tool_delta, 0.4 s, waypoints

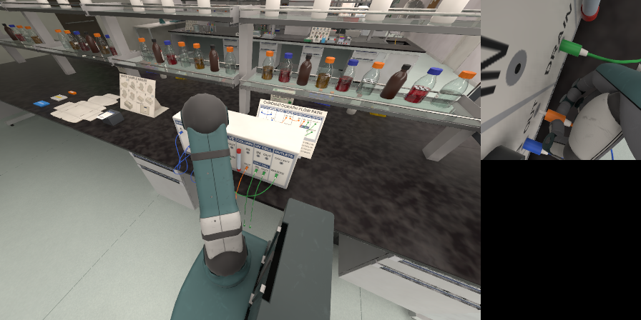R -151 657 657, -48 51 72, 49 83 -26, 1, tips 19 35 106, 20 57 108, 6 45 63. Base. Head -66 46. Camera 1559, 0 72 70, 100 0 0

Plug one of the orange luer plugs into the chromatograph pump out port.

R505500502500500500499t501508496i501492495m500500500 B500500500 E501500
